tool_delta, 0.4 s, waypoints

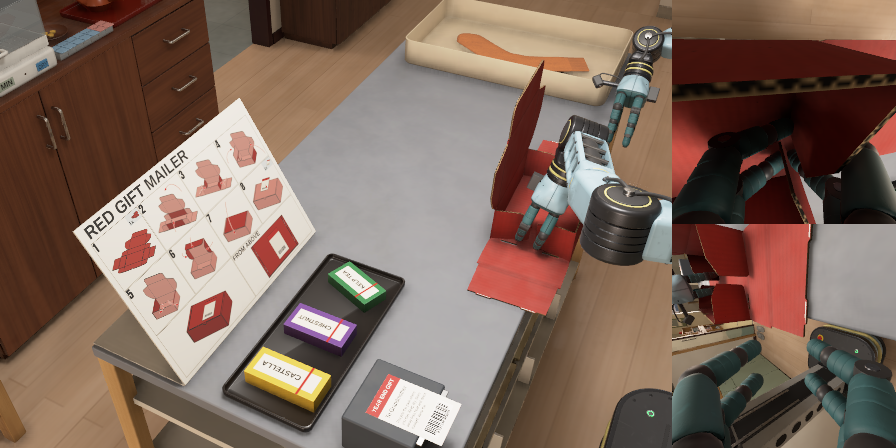R 615 872 1341, -36 61 -71, 28 79 55, 40, tips 18 -28 131, 19 29 131, -19 28 131, -19 -29 131. L 363 908 1039, -28 95 -10, -43 -22 -88, 0, tips 18 15 128, 19 1 125, -19 -4 127, -19 10 132. Base. Camera 1764, -1 64 77, 100 1 0

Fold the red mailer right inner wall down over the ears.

R500521530499500500499t500501500i500500500r500500500 L500499510501500500500t500491498i500508496m500514493r500474487 B499500500
